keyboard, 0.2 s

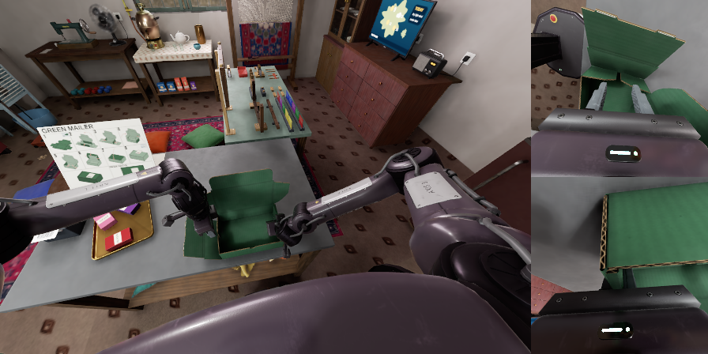R 55 714 324, -11 83 55, -98 0 -20, 9. L -193 616 257, 5 100 0, -37 2 93, 44. Base. Head -15 52. Camera 1521, 1 78 62, 100 -1 0

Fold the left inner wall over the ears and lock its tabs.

R> x2 L> a12 r7 s4 q8 l2
